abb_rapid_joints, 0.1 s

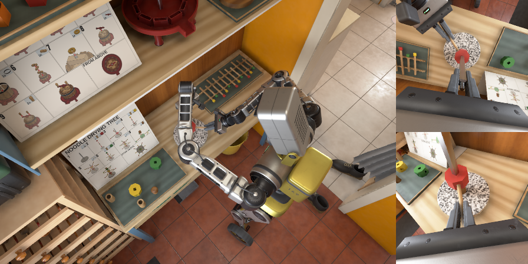R joints 63 40 -97 115 15 -47 -114, 463 -34 100, 62 45 -65, 58 -81 0, 9. L joints 94 6 -85 58 -89 97 -137, 537 20 260, 0 0 -100, 16 99 0, 14. Torso joints 480. Base. Camera 41 527 1471, 29 -33 -90, -78 -62 -2
T_ROB_R: MoveAbsJ [63.4,40.0,-96.7,114.9,15.4,-47.4,-113.9], vmax, fine, tool0;
T_ROB_R: g_MoveTo 8.6;
T_ROB_L: MoveAbsJ [93.9,6.1,-85.1,58.3,-89.4,96.6,-136.9], vmax, fine, tool0;
T_ROB_L: g_MoveTo 14.0;
Set_torso [480.4];
Set_base [0.0,0.0,0.0];

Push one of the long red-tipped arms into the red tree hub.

T_ROB_R: MoveAbsJ [63.7,39.1,-96.6,113.7,16.0,-47.1,-114.1], vmax, fine, tool0;
T_ROB_R: g_MoveTo 0.5;
T_ROB_L: MoveAbsJ [93.9,6.1,-85.1,58.3,-89.5,96.7,-136.5], vmax, fine, tool0;
T_ROB_L: g_MoveTo 0.0;
